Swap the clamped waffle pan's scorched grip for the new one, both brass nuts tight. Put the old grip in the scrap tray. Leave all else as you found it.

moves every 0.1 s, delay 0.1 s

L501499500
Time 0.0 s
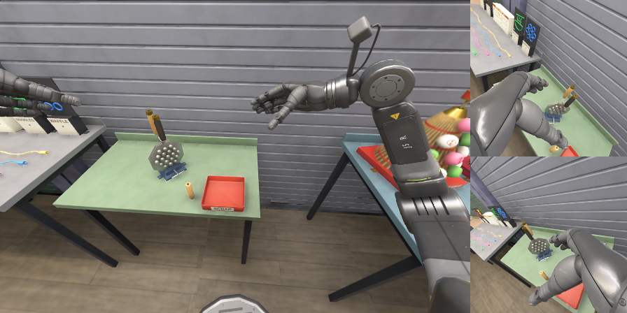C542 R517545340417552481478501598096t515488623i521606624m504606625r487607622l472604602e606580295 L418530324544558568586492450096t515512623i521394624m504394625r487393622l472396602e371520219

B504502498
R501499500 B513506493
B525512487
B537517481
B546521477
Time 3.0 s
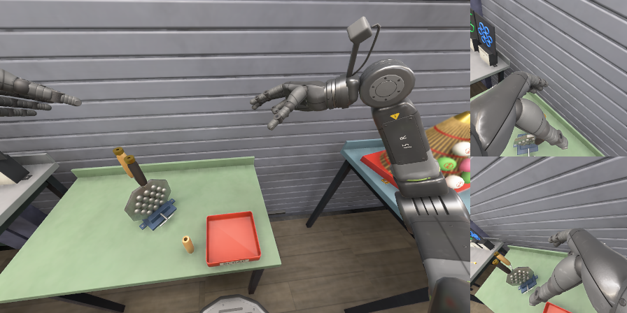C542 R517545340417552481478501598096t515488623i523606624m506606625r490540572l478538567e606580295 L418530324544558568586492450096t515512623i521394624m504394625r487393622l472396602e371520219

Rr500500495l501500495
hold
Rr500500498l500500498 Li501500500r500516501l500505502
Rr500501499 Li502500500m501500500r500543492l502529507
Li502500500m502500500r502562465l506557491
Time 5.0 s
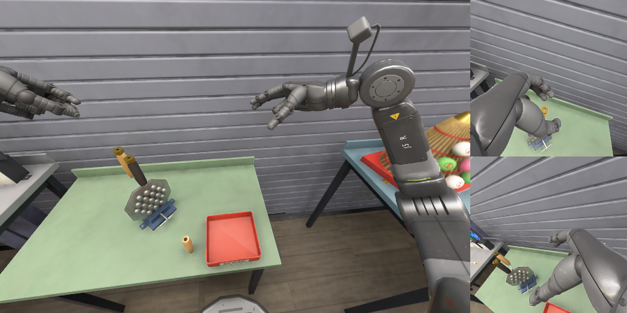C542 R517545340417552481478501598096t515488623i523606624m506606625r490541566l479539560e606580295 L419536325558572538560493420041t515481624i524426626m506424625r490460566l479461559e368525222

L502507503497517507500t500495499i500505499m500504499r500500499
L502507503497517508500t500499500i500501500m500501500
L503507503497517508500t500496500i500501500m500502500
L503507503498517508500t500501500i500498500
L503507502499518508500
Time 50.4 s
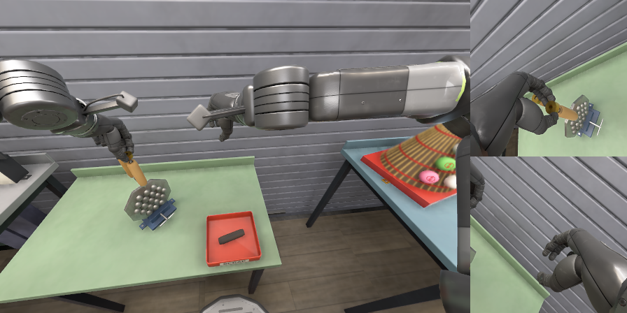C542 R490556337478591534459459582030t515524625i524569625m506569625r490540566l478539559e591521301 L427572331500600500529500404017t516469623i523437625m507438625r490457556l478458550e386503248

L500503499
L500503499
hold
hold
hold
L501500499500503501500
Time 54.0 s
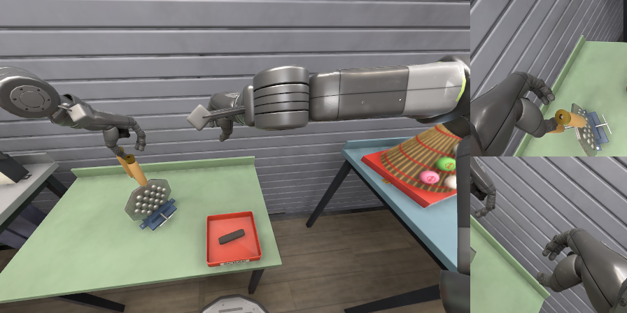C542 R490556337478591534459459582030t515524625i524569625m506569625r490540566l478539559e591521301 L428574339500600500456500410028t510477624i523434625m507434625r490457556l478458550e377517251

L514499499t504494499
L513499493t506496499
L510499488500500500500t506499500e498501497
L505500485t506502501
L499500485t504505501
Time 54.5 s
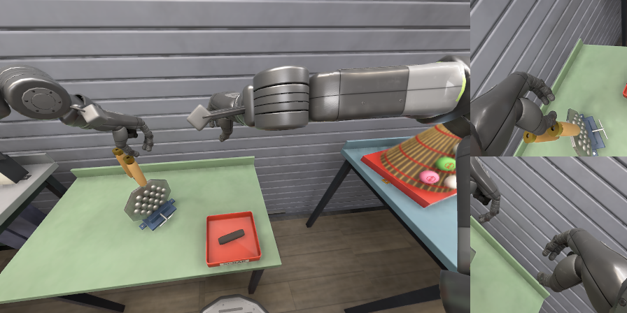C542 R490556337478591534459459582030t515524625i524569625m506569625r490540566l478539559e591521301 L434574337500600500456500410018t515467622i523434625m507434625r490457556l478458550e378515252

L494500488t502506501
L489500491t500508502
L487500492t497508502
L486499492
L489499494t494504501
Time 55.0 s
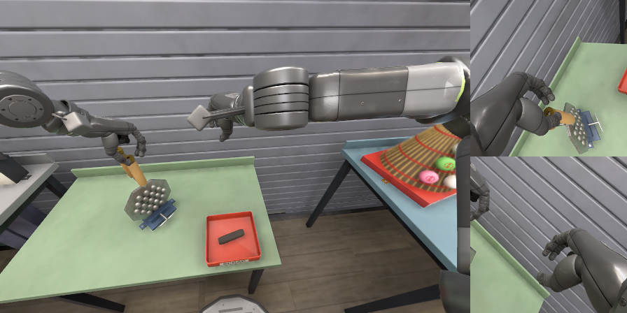C542 R490556337478591534459459582030t515524625i524569625m506569625r490540566l478539559e591521301 L429574332500600500456500410025t520474623i523434625m507434625r490457556l478458550e375518247

Lt496501500m500499500r500501501l500500501
Lt498499500i500499500m499498500r500502502l501502502
Lt500498500
Lr500500502l500500501
L501499505r500500502l500500502
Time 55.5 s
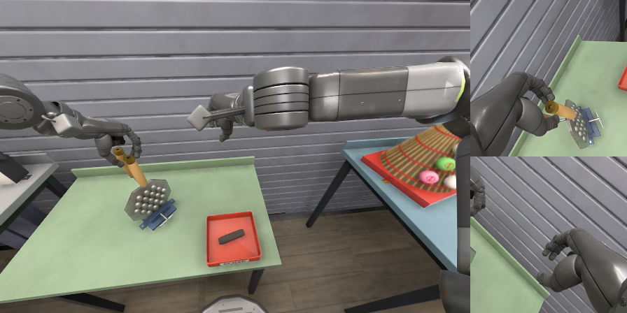C542 R490556337478591534459459582030t515524625i524569625m506569625r490540566l478539559e591521301 L427575331500600500456500410027t515475624i523433625m506432625r490459558l479460552e373520245

L500500512l500501503
L500500515i500499500r500500502l500501502
L500499515r500500502l500500502
L503499514
L508500513t501493500r500500502l501500502
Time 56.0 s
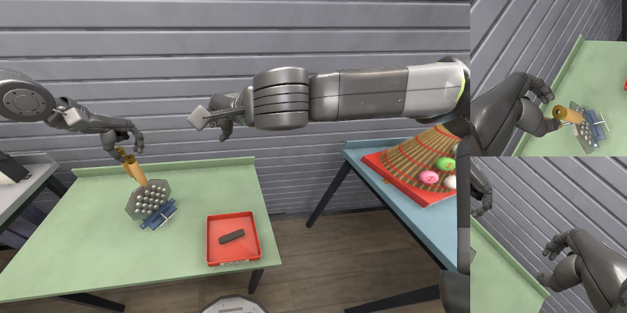C542 R490556337478591534459459582030t515524625i524569625m506569625r490540566l478539559e591521302 L427575337500600500456500410033t514479625i523432625m506432625r490459561l478460555e375518249

L510500512r500500502
L508499512t505493499r500500502l500500502
L511498507t505495499
L516498500t503498500r500501501l500500501
L518498491t500502500r500501501l501500501
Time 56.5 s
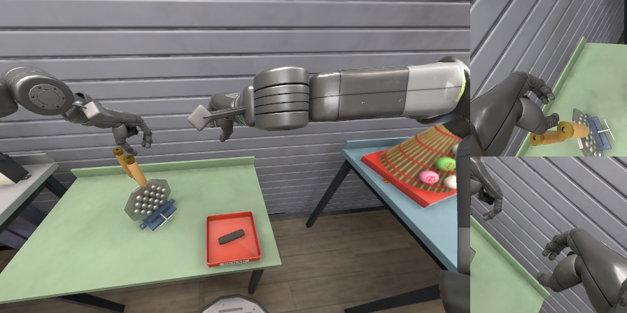C542 R490556337478591534459459582030t515524625i524569625m506569625r490540566l478539559e591521301 L431575342500600500456500410025t516472624i523432625m506432625r490459563l478460558e379516255

L515499485t499503500r500500502
L509499481t499503500r500500502
L503499479l500501501
L495499480
L488499483
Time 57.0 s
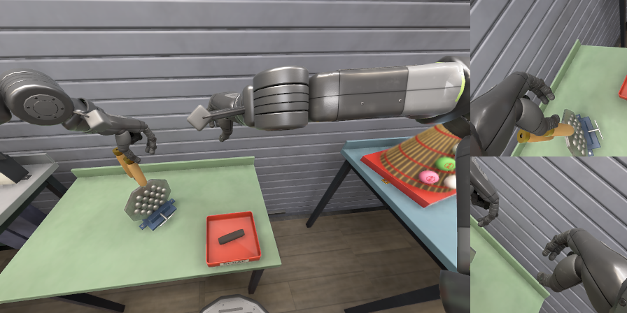C542 R490556337478591534459459582030t515524625i524569625m506569625r490540566l478539559e591521301 L436575334500600500456500410028t516475624i523432625m506432625r490459566l479461559e379514252

L484499490
L481499496
L486499500
hold
hold
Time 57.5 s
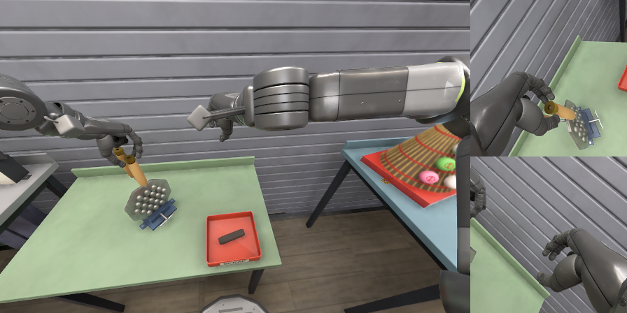C542 R490556337478591534459459582030t515524625i524569625m506569625r490540566l478539559e591521301 L428575331500600500456500410028t516475624i523432625m506432625r490459566l479461560e374519245

hold
L501499499
hold
L501499499500496500500
L501498499500489500500
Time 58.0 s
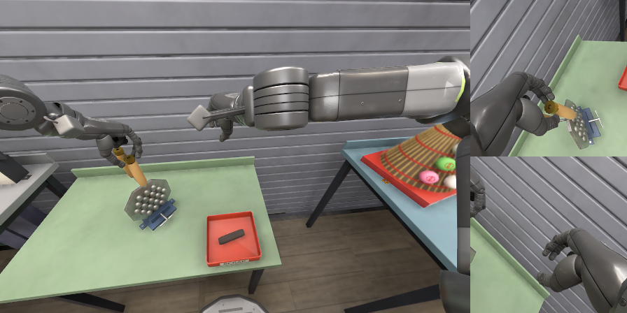C542 R490556337478591534459459582030t515524625i524569625m506569625r490540566l478539559e591521301 L428575331500600500457500410028t516475624i523432625m506432625r490459566l479461560e374519245

L502498499500479500500
L502499500500468500500e516474503
L502499500500460500500
L502499499500456500500e529468514
L502499499500456500500e523483522
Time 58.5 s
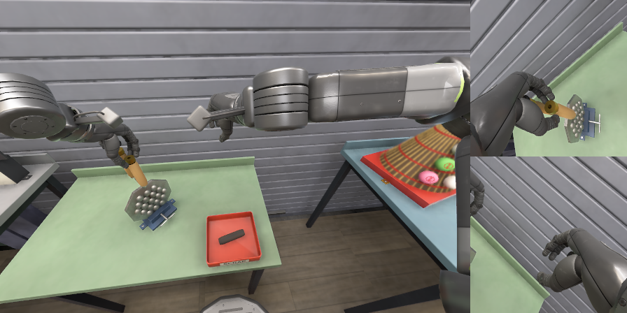C542 R490556337478591534459459582030t515524625i524569625m506569625r490540566l478539559e591521301 L428575331500600500507500400028t516475624i523432625m506432625r490459566l479461560e380509246

L501499500500457500500e514499530
L500499501500463500500e509507531
L500499500500473500500e506508524
L501499499500485500500t499496500i500504500m500505500e504506515
hold
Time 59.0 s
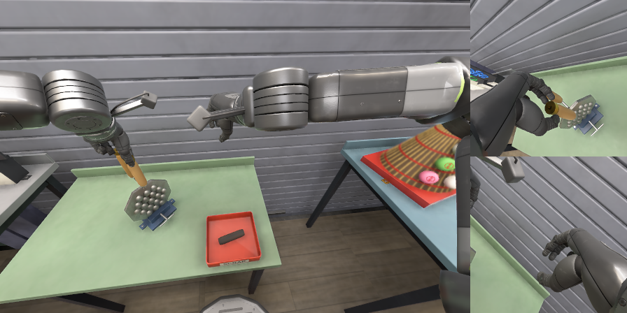C542 R490556337478591534459459582030t515524625i524569625m506569625r490540566l478539559e591521301 L428575331500600500565500424028t516475624i523432625m506432625r490459566l479461560e388506259

L501499498500500500500i500505500m500505500
L501499499500503500500t500497500m500501500
L501499499500506500500t501494499i500503499m500504499r500500499l500500499
L501499499500510500500t502486496i499507498m500508497r500500497l501500498
L501499499500518500500t502479493i499510497m499511495l501500497
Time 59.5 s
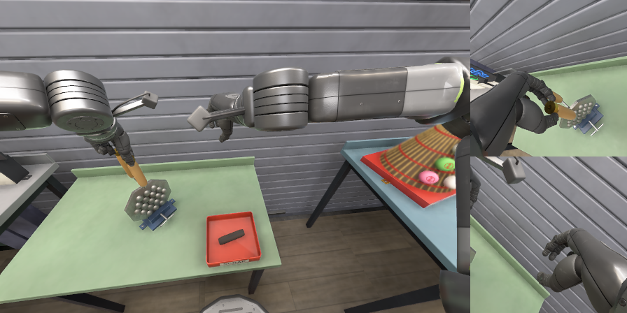C542 R490556337478591534459459582030t515524625i524569625m506569625r490540566l478539559e591521301 L428575331500600500562500422019t515470624i524436625m506436626r490459565l479461559e387508260

L501499499500527500500r500500497
L501499499500535500500t501479493i498510497m500512495r500500497l501500497
L501498499500542500500i498510497m500511496r500500497e472530478
L501499499500546500500r500500497l500499498
L501499499501546500500t502481493r500500497l500500498
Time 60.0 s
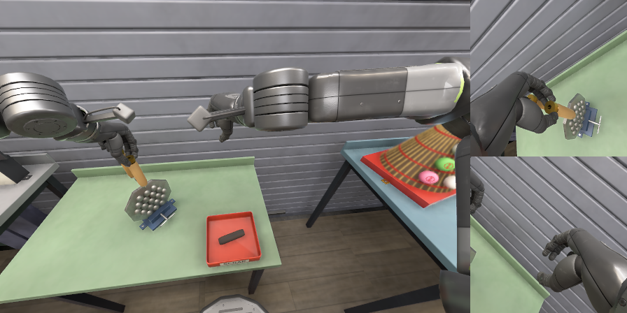C542 R490556337478591534459459582030t515524625i524569625m506569625r490540566l478539559e591521301 L428576331500600499498499400017t515469624i524437625m506437625r491460560l479461554e374520249

L501499499501544500500t502482494i499509497m500510496l500500498
L501499499500543500500t501484495m500509497r499499498l500499498
L502499499500543500500i499508498e496517507
L502499499500545500500t501485496i498507498r500499498
L501499499500546500500t501486496m500508497r500499499l500499499
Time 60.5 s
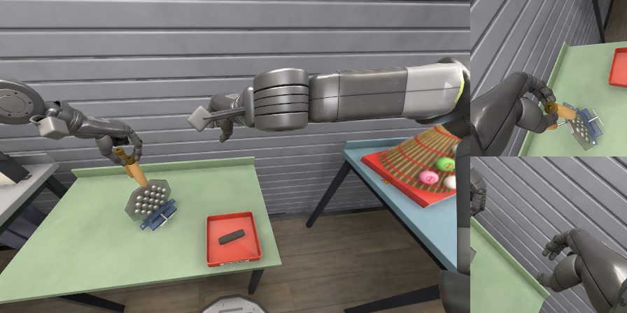C542 R490556337478591534459459582030t515524625i524569625m506569625r490540566l478539559e591521301 L428575331500600500433500425017t515469624i524438625m505437625r490459557l479460552e371528248

L502499499501542500500t501487496i499506498m501507497
L502499499501538500500t501488496i499505498m501506497r500499499l500499499
L502499498500528500500t500489497m500506498r500499499e509497518
L502498498500518500500i499504499
L502498498500509500500t501484495i499506498m500508497
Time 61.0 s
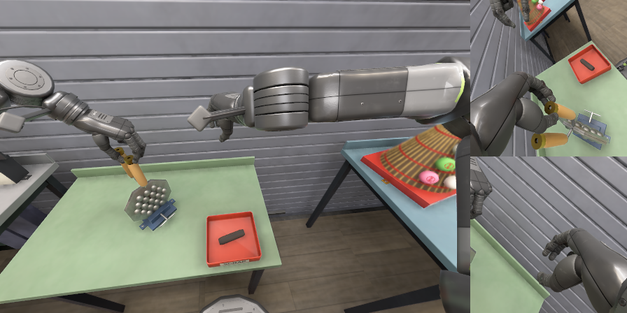C542 R490556337478591534459459582030t515524625i524569625m506569625r490540566l478539559e591521301 L428575331500600500402500481018t515470624i523438625m506437625r490458556l478458551e374531258

Lt502482494i499507498
hold
Lt502483495
L502498499500501501500t502484495i499506498
L502498499500508501500
L502499498500516500500
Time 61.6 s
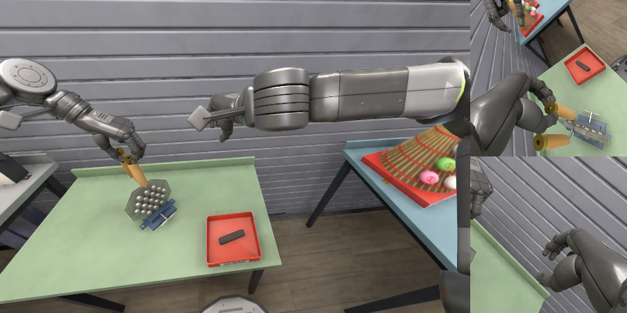C542 R490556337478591534459459582030t515524625i524569625m506569625r490540566l478539559e591521301 L428575331500600500401500486017t515470624i524438625m506437625r490458556l478458551e375530260

L501499498500528500500
L501499499500538500500
L502499499500543501500
L502499498500542500500e526493529
L502498498500532500500
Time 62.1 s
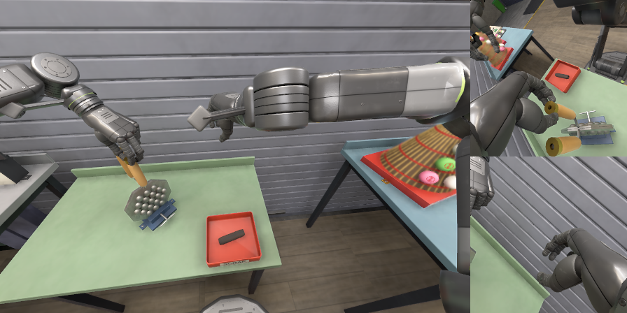C542 R490556337478591534459459582030t515524625i524569625m506569625r490540566l478539559e591521301 L428575331500600500412500547017t515470624i524438625m507438625r490458556l478458551e385529275

L501498498500521501500t501482495
L501498498500511501500
hold
hold
Lt500488497i499504499m500505498
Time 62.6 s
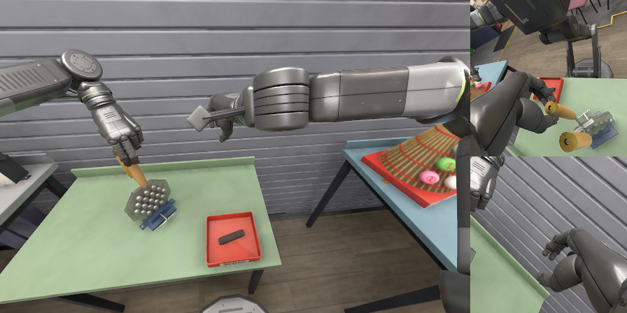C542 R490556337478591534459459582030t515524625i524569625m506569625r490540566l478539559e591521301 L428575331501600500427500569017t515470624i524438625m507438625r490458556l478458551e389528279

L501498499t500497499i500501499m500502499
Lt500501500i500499500m500499500
L500499499500498500500t500501500i500499500m500499500
L500499499500493500500t500501500i500498500m500498500
L500499499500487500500t500502500i500497500m500498500
L501499499501478500500t500505500i500494500m500494500r500501502l500501501
L501499499501471500500t500504500r500501504l500501503
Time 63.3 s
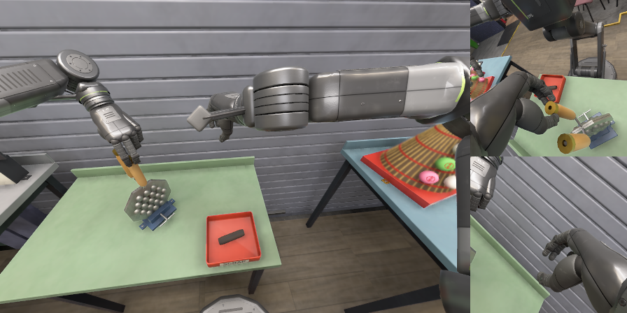C542 R490556337478591534459459582030t515524625i524569625m506569625r490540566l478539559e591521301 L428575331500600500421500562023t515473624i524435625m507435626r490458556l478458551e387528277

L500499499500465500500t500502500l501502506
L500498499500461500500r500501506
L501498499500459500500l500500502
L501498499500459500500r500501505l500500502
L501499499500463500500r500500502
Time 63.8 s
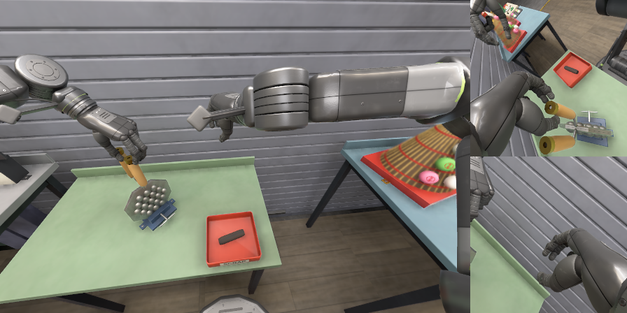C542 R490556337478591534459459582030t515524625i524569625m506569625r490540566l478539559e591521301 L428575331500600500400500501032t515476624i524430625m507430626r490459563l479461556e378528263

L501499499501467500500r500500502l501501503
L502498499501475500500l500500502
L502498499500482500500t500497500i500501501m500503500
L501499499500491500500t500494500i500503501m500506500
L500499499500498500500i500504500
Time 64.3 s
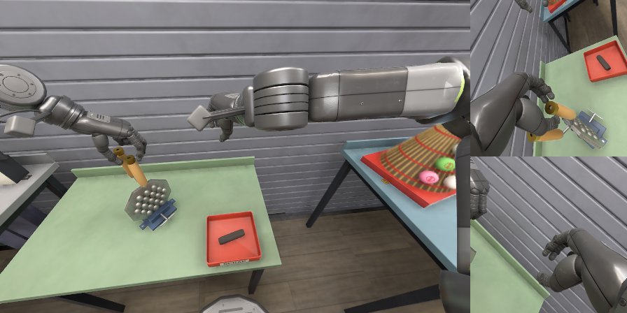C542 R490556337478591534459459582030t515524625i524569625m506569625r490540566l478539559e591521301 L428575332500600500413500450031t515476624i524430625m507430626r490460566l478461559e373526252

L500499499500502500500t500495500i500506500m500505500
L501499499500505500500t500496499i500503499m500502499
L501499499500509500500t501489497i499505499m499506498r500500498l501500498
L501499499500514500500t501483494i499508497m499509496r500500497
L501498499500525500500t501481494i499509497m499509496l501500497
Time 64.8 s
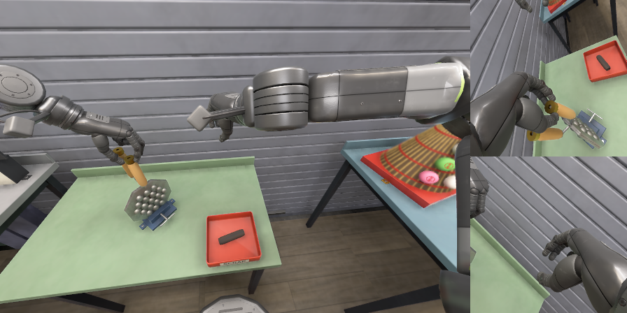C542 R490556337478591534459459582030t515524625i524569625m506569625r490540566l478539559e591521301 L427575331500600500411500455019t515470624i524435625m506436625r490460565l479461559e373526253

L501498499500536500500t501481494i499510497m500510496r500500497
L502498499500545501500r500500497l500500498
L502498499500549501500l500500498
L502498498500547500500r500500497l500499498
L501498498500542500500
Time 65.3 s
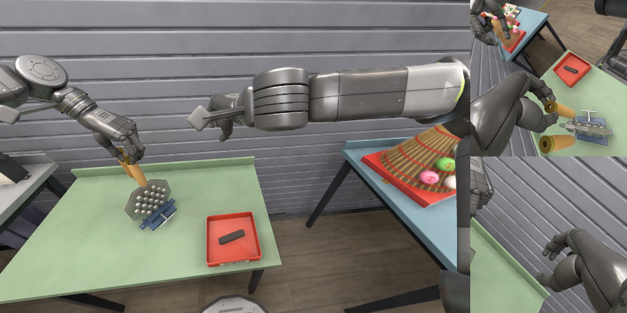C542 R490556337478591534459459582030t515524625i524569625m506569625r490540566l478539559e591521301 L427575331500600500402499519017t516469624i524436625m506436625r491460561l479461555e380527267

L501498498500530500500t501481493r500499497l500499498
L501498497500520500500
L501498497500510500500t500483494i498509498m500508497r499499498l500499498
hold
hold
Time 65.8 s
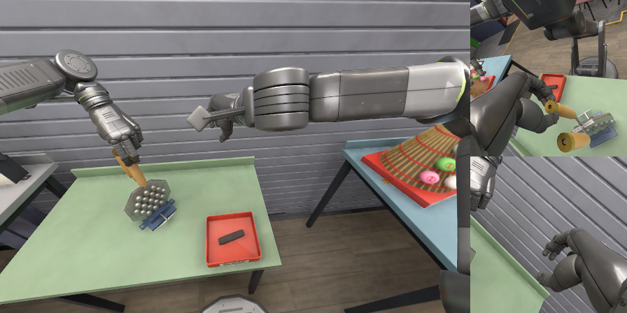C542 R490556336478591534459459582030t515524625i524569625m506569625r490540566l478539559e591521300 L427575331501600501423500564017t516469624i524436625m506438625r490459557l479459552e388528277

L500498497500507501500t499484495i499507498m500505498r500499499l500499499
L500498498500514501500t498485496
L500498498500518501500t498486496r500498499
L500498497500517501500i500506498m500504498
L500498498500510500500t498487496
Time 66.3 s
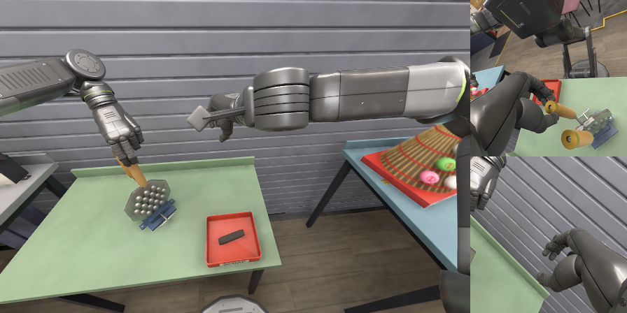C542 R490556337478591534459459582030t515524625i524569625m506569625r490540566l478539559e591521301 L428575331501600500435500576018t516470624i523436625m506438625r490458556l478458551e391528280

Lt497488496
hold
L500498497500500501500t497486496
Lt498489497i499505499m500503499
L500498498t499496499i500502500m500501500
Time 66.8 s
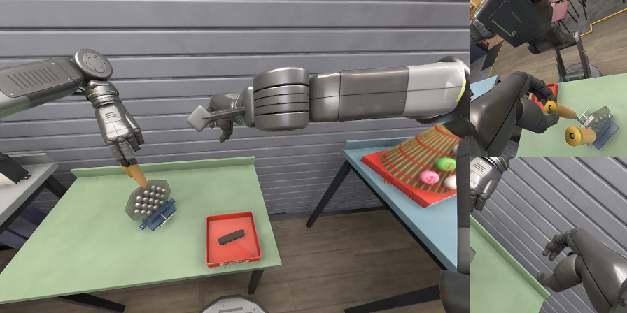C542 R490556337478591534459459582030t515524625i524569625m506569625r490540566l478539559e591521301 L428575331501600500442500582018t516470624i524436625m506438625r490457556l478458551e392528282

L501498498t500501500i500499500m500499500
Lt500501500i500499500m500499500
L500499499501499500500t500501500i500498500m500498500
L500499499500494500500t500501500i500497500m500497500
L501499499500487500500t500504500i500495500m500493500r500501501l500501501
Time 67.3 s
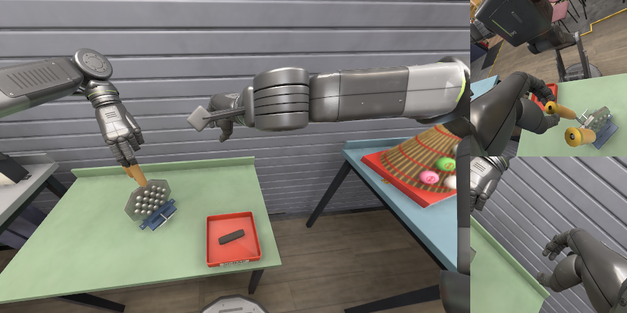C542 R490556337478591534459459582030t515524625i524569625m506569625r490540566l478539559e591521301 L428575331501600500441500581022t517473625i524434626m506436625r490457556l478458551e392528282

L501499499500476500500t499504500r500501502l501502504
L500499499500467501500r500502506l500501503
L500499499500459500500t499501500r500501504l501502505
L500499499501454500500r500501507l500500503
L500498498501452500500l500500503
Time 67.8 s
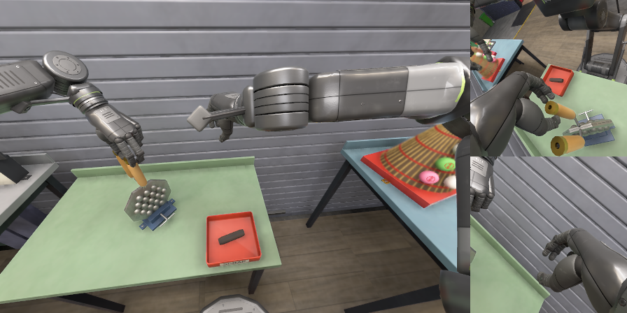C542 R490556337478591534459459582030t515524625i524569625m506569625r490540566l478539559e591521301 L428575331500600500404500529032t516477625i524430626m506430625r490459562l478460556e382527270

L501498498501452500500r500501503l500500502
L501499499500452500500r500500502
L502499500500453499500r500500501
L502498500501452500500l501500501e493486467
L502498499501452500500
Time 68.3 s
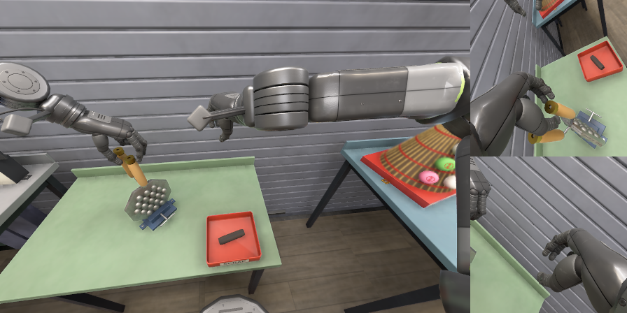C542 R490556337478591534459459582030t515524625i524569625m506569625r490540566l478539559e591521301 L428576332500600500412499453032t516477625i524430626m506430625r490460566l478460558e374525255

L502497499501456500500l500501501
L502498499500462499500l500501501
L501498499500471499500
L501499500500480500500t499496500i500503500m501503500
L501499499t499494500i500506500m501505500
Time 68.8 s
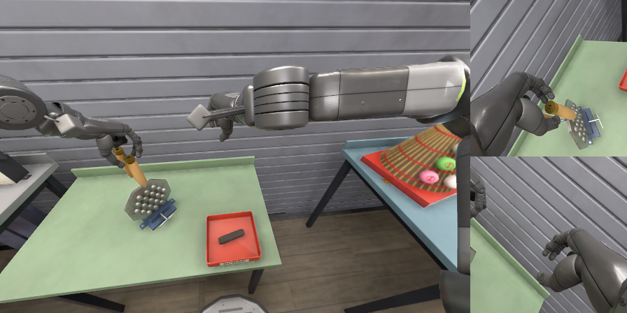C542 R490556337478591534459459582030t515524625i524569625m506569625r490540566l478539559e591521301 L428575331500600500461500408032t515477625i524430626m506430625r490460566l479461560e377512244

Lm500505500
L500499498500502500500t500495500i500505500m500505500
L500499499500504500500t501496499i500502499m500502499
L501499499500508500500t501489497i499506498m500505498r500500497l500499498
L501499499500514500500t502483494i499509497m499508496l501500497
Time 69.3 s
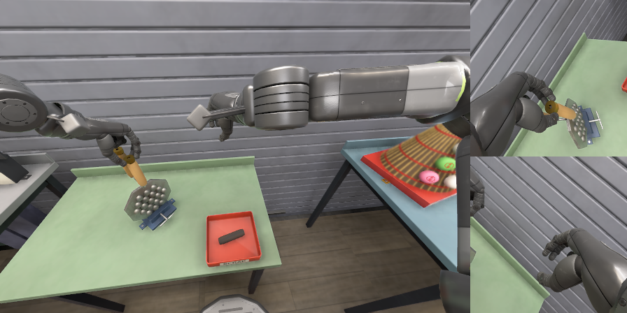C542 R490556337478591534459459582030t515524625i524569625m506569625r490540566l478539559e591521301 L427575331500600500461500408020t515470624i524435625m507435625r490460566l479461560e378511243

L501499499500525500500t501483494r500500497l501500497
L501499499500535500500t501482494i499510497m500508497r500500497l501499497
L501498499500542500500t499481494i498511497m500509497r500500497l501500498
L502498499500546500500t498478492i498513496m500511496r500500497l500500498
L502499499500549500500t497476490i498515495r500500497l500500498
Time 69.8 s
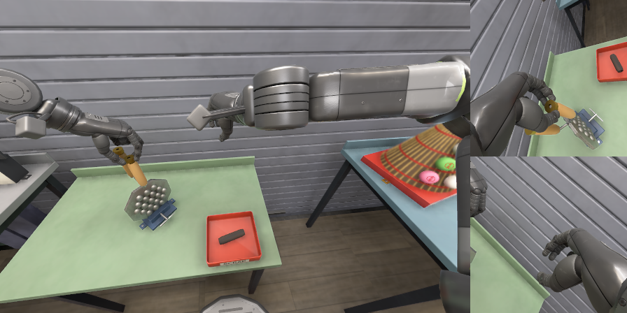C542 R490556337478591534459459582030t515524625i524569625m506569625r490540566l478539559e591521301 L427575331500600500418500443016t520467624i524436625m506437624r490460561l479460555e374522249

L502499498500550500500t494479491i498514495m500509496l500500498
L502498497500547500500t491481493i498513496m501506498r500499497l500499498
L502498498501542500500t488484494i498512496l500499498
L502498497500532500500t486485494i498511497m502504498
L502498495500522500500t486487495i499509497m501501499r499499499l500499499
